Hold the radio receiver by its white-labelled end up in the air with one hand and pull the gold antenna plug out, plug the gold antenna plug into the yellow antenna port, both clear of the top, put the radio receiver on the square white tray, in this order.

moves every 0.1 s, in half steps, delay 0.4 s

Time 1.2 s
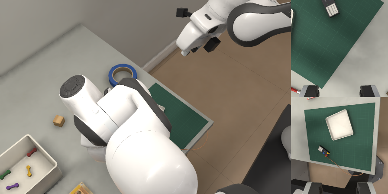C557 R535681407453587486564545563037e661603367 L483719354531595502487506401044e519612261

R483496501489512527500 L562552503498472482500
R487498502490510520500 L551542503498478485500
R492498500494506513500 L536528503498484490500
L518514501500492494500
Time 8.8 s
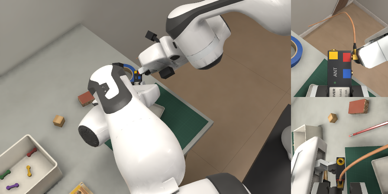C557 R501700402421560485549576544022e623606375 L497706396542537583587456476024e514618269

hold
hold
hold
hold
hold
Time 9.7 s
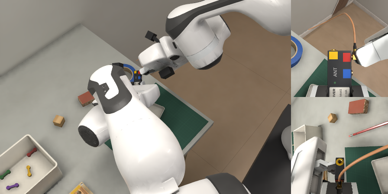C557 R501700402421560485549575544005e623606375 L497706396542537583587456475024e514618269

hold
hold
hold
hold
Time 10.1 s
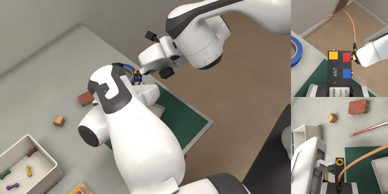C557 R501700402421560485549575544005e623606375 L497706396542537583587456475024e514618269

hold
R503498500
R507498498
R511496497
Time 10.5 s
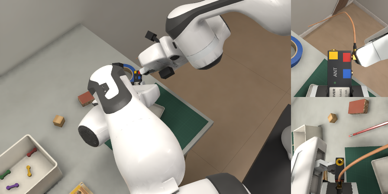C557 R501700402421560485549575544005e623606375 L497706396542537583587456475024e514618269

R513494495
R511494497
R508494497 L497500500500498500500
hold
hold
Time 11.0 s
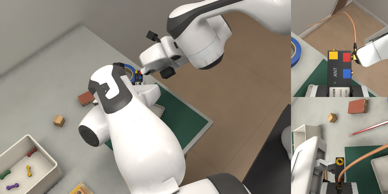C557 R502699402421559485549576544005e624606375 L498705396543536583586457474024e514618269

hold
hold
hold
hold
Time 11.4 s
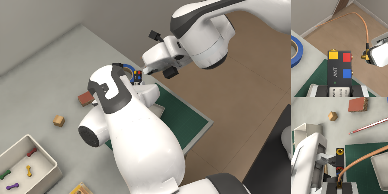C557 R503698401421560485549576544005e626605375 L497706396542537583587457476024e514618269

hold
hold
hold
hold
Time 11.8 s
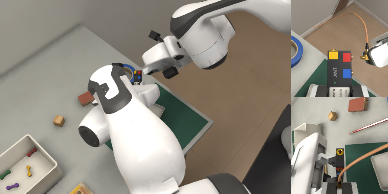C557 R503698401421560485549575544005e626605375 L497706396542537583587457476024e514618269

R501500501499496499500 L500500500502504504500
R504500501496490499500 L500500500505510510500
R507498504493482499500 L499500501508516515500
R510496507490476499500 L496500502511520518500
R510496507490474499500 L496500502511522521500
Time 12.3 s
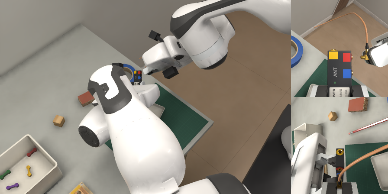C557 R503698401421560485549575544005e626605375 L497706396542537583587457476024e514618269

R509498505490474499500 L497502500512524522500
R506498505491472498500 L499500501512524522500
R503500508491472498500 L496500502512522522500
R500502508493472496500 L496500502512522522500
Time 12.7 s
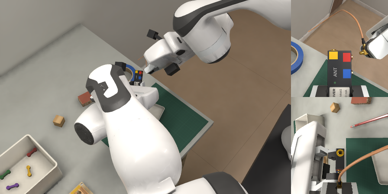C557 R505698402424559472544577546005e628605377 L496706396547537580588468464024e513619269

R496502507494472497500 L496500502512524522500
R493504505496472496500 L497500503512524522500
R492504503497472497500 L499500501512522522500
R493502502498472496500 L499498501511522524500
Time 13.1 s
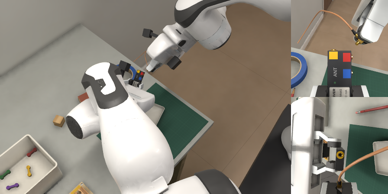C557 R506698403433558454535580549005e627605379 L496706396554538575583488446024e511621271

R496502502498474496500 L499498501510522522500
R499502501498480496500 L499500501508516515500
R500504500498486496500 L499502501505510510500
L499500501503506506500
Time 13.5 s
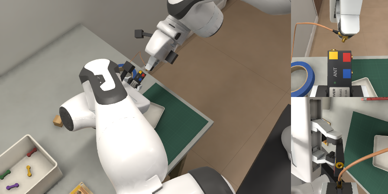C557 R505698404446558439526580553005e620608382 L495706397560541568572507431024e510623272

hold
hold
hold
hold
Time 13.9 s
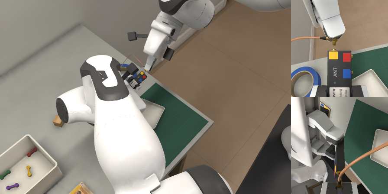C557 R504699404459559431520580556005e614610384 L495706397563545563561521424024e509624273

hold
hold
hold
hold
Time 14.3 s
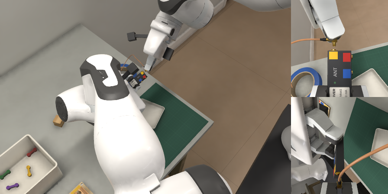C557 R504699404459559430520580556005e614611384 L495706397564545562560521423024e509624273

hold
hold
hold
hold
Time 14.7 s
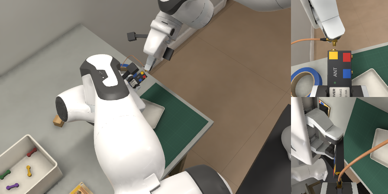C557 R504699404459559430520580556005e614611384 L495706397564545562560521423024e509624273

hold
hold
R497500500500498500500
R496500499
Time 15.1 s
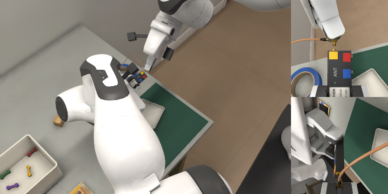C557 R504699404459559430520580556005e614611384 L495706397564545562560521423024e509624273

R494502497
R494502497
R493504496
R491506495
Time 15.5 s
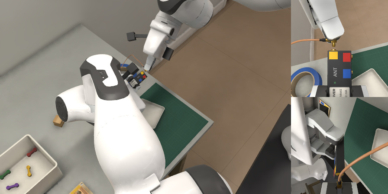C557 R504699404460559430520580556005e614611384 L495706397564545562560521423024e509624273

R491508492
R490508491
R488508489 L509496502
R488508489
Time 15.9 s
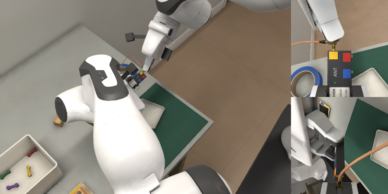C557 R503699404460559430520580556005e613611384 L494706397563545563561521423024e509624273

R491508492
hold
R500502497
R506498500
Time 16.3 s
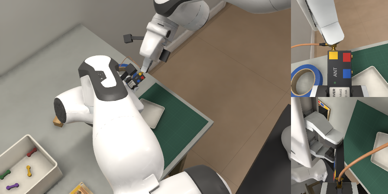C557 R501700403460559430520580556005e612612384 L493706396563546563561521424024e509624273

R509496502
R507496504
hold
R501498501
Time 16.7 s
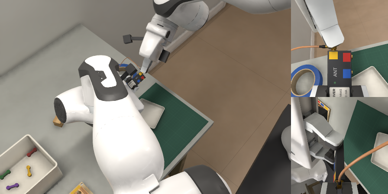C557 R501700403460559430520580556005e611612384 L494706397563546563561521424024e509624273

hold
hold
hold
hold
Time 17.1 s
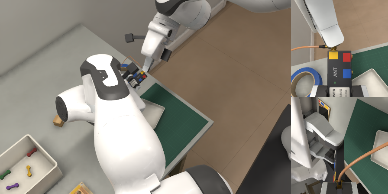C557 R503700403460559430520580556005e613611384 L495705397564545563560521423024e509624273

R501500501500500500517
hold
hold
hold
hold
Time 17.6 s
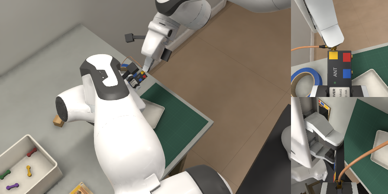C557 R503700403460559430520580556005e613611384 L495705397564545563560521423024e509624273

hold
R500498500
R503494506
R508486515
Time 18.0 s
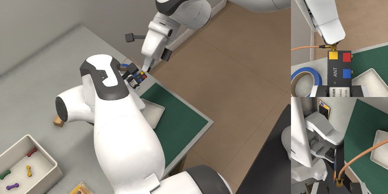C557 R503700403460559430520580556022e613611384 L495706397564545562560521423024e509624273

R515478528
R519474533
R517476529
R512484519
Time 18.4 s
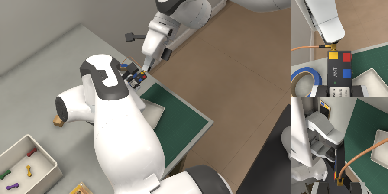C557 R503699404460559430520580556022e613611384 L495706397564545562560521423024e509624273

R505492510
hold
hold
hold
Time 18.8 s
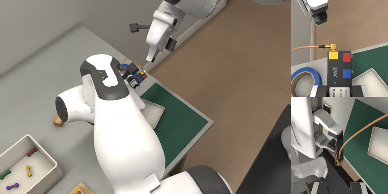C557 R507694410459559430520580556022e616610385 L495706397564545562560521423024e509624273

R505486510 L499506499499498501500
R511472521 L499516499493494502500
R515464528 L497530497486490503500
R514468521 L496542496480486507500
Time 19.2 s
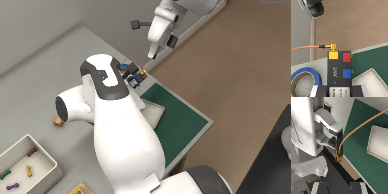C557 R507693411460559430520580556022e617610386 L495706397564545562560521423024e509624273

R508482512 L497552494478482510500
R503494506 L503556494475480510500
L509558490473478508500
L514554488473478508500
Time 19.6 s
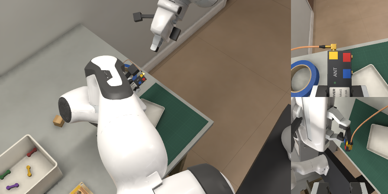C557 R510687415459559430520580556022e619609386 L494710396559551562564517425024e510624274

L523550486474480511500
L525550485474480511500
L527550482473480508500
L526550483475482510500
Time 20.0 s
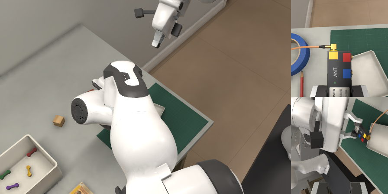C557 R510685417460559430520580556022e620608386 L495723394546566559574507434024e513625277

L525548487479486508500
L521544489486490506500
L512532492492494503500
L507518495
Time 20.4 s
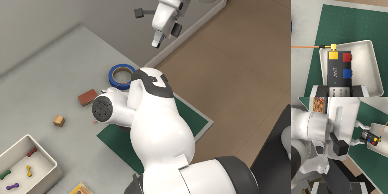C557 R510685417460559430520580556022e620609386 L500733391533579551584500445024e519625280

L504508498
hold
hold
hold
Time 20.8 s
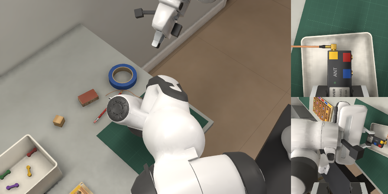C557 R510685417460559430520580556022e620609386 L504741389527585545587499451024e522627284

L499508501
L499518501
L499528501
L499526501
L499520499500498500500
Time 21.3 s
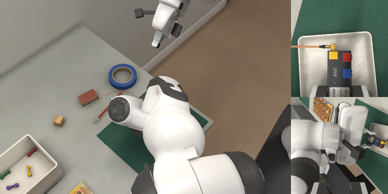C557 R510685417460559430520580556022e620609386 L504742389527585545587499451024e522627284

L499510499
L501506499
hold
L500500500
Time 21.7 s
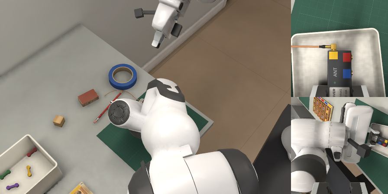C557 R510685417460559430520580556022e620609386 L504748389527585545587499451024e521630286

hold
L501500501500500500514
hold
L500500500
hold
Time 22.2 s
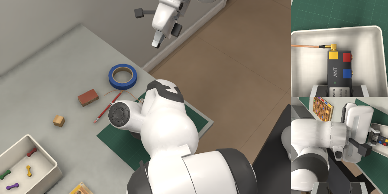C557 R510685417460559430520580556022e620609386 L504749389526585545587499451024e521631287

hold
hold
L500498500
L500492500
L500480500
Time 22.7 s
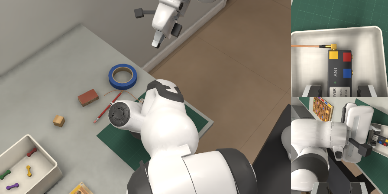C557 R510685417460559430520580556022e620609386 L504749389526585545587499451038e521631287

L498458496
L494438489
L488420484
L488416478
L491430481
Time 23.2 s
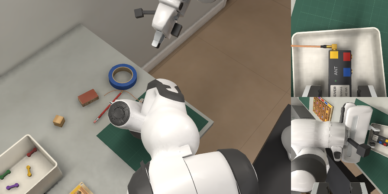C557 R510685417460559430520580556022e620609386 L504747389526585545587499451038e521630286

L492454488
L497480494
hold
hold
